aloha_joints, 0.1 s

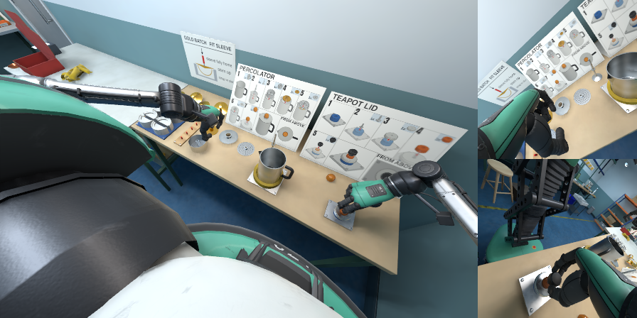R joints 41 39 -51 73 90 -91 -105, 417 -201 878, 0 0 -100, -59 81 0, 23, tips 16 28 124, 24 67 125, 7 66 125, -10 43 56, -22 42 51. L joints 50 98 -73 134 43 -44 58, 373 327 1012, 1 0 -100, -100 0 -1, 20, tips 16 -22 107, 17 -71 107, 6 -44 74, -10 -40 66, -22 -39 60. Torso joints 385. Base. Head 31 54. Camera 70 38 1433, 49 30 -82, 51 -86 -1
[0.875, 1.708, -1.266, 2.344, 0.755, -0.775, 1.021, 0.21, 0.016, -0.022, 0.107, 0.017, -0.071, 0.107, 0.006, -0.044, 0.074, -0.010, -0.040, 0.066, -0.022, -0.039, 0.060, 0.718, 0.675, -0.893, 1.276, 1.576, -1.581, -1.828, 0.24, 0.016, 0.028, 0.124, 0.024, 0.067, 0.125, 0.007, 0.066, 0.125, -0.010, 0.043, 0.056, -0.022, 0.042, 0.051, 0.385, 0.000, 0.000, 0.000, 0.538, 0.947]

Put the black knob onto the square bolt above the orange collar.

[0.875, 1.708, -1.266, 2.343, 0.755, -0.775, 1.020, 0.22, 0.016, -0.022, 0.107, 0.016, -0.071, 0.107, 0.006, -0.044, 0.075, -0.010, -0.040, 0.066, -0.021, -0.039, 0.059, 0.721, 0.665, -0.895, 1.252, 1.571, -1.579, -1.842, 0.09, 0.016, 0.038, 0.121, 0.023, 0.062, 0.124, 0.006, 0.061, 0.124, -0.010, 0.043, 0.056, -0.021, 0.041, 0.052, 0.385, 0.000, 0.000, 0.000, 0.538, 0.947]
